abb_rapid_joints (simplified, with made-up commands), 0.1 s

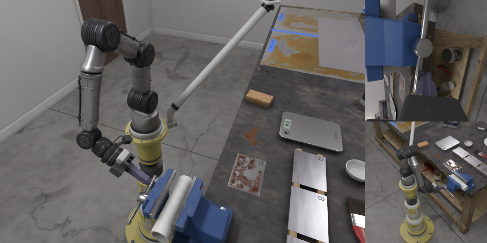R joints 50 -4 48 114 73 62 -66, 319 -65 30, 60 59 -53, -38 -38 -85, 0. Camera 758 -152 663, -70 29 -65, 38 92 0
MoveAbsJ [49.8,-3.6,47.8,114.3,73.2,61.8,-65.8], v10, fine, tool0;
g_MoveTo 0.0;

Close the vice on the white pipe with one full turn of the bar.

MoveAbsJ [49.4,-7.1,41.6,115.6,69.2,64.8,-56.8], v300, fine, tool0;
